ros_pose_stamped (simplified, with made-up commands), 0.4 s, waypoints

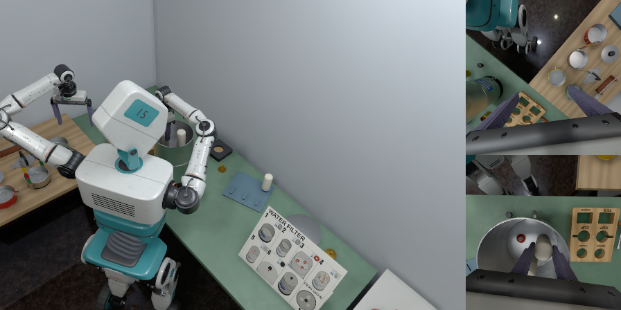R 499 45 278, 0 0 -100, 62 79 0, 44. L 301 386 406, 0 0 -100, -32 95 0, 128. Base. Camera -756 -521 1586, 69 11 -72, 28 -95 11
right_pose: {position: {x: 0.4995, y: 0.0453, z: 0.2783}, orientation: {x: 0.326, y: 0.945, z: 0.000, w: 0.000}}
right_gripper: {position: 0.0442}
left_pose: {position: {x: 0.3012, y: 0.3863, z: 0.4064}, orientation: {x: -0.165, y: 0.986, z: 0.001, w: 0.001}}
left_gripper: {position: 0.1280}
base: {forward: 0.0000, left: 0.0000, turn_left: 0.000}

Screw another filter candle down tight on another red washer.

right_pose: {position: {x: 0.4999, y: 0.0460, z: 0.2774}, orientation: {x: 0.676, y: 0.737, z: 0.000, w: 0.000}}
right_gripper: {position: 0.0363}
left_pose: {position: {x: 0.3015, y: 0.3864, z: 0.4060}, orientation: {x: -0.165, y: 0.986, z: 0.001, w: 0.001}}
